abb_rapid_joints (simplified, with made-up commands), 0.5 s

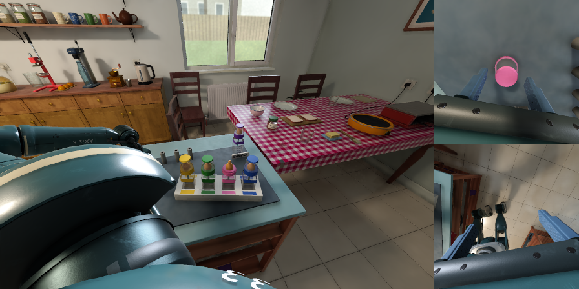R joints -17 142 42 87 -41 103 -150, 392 -277 476, 0 0 -100, 0 -100 0, 110. L joints 76 126 -102 118 -93 66 -70, 152 551 71, 0 0 -100, 88 48 0, 67. Torso joints 390. Base. Head 46 36. Camera 90 63 534, 56 58 -59, 72 -69 0
T_ROB_R: MoveAbsJ [-16.9,141.5,42.4,86.9,-40.7,103.1,-149.6], v10, fine, tool0;
T_ROB_R: g_MoveTo 110.0;
T_ROB_L: MoveAbsJ [76.2,126.4,-101.5,117.7,-93.3,66.3,-70.3], v10, fine, tool0;
T_ROB_L: g_MoveTo 67.1;
Set_torso [390.0];
Set_base [0.0,0.0,0.0];
Set_head [46.1,36.1];

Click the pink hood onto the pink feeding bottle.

T_ROB_R: MoveAbsJ [-16.9,141.5,42.3,86.9,-40.7,103.1,-149.6], v10, fine, tool0;
T_ROB_L: MoveAbsJ [76.7,121.6,-111.0,114.2,-97.3,57.9,-68.1], v100, fine, tool0;
Set_base [0.1,-0.1,0.0];
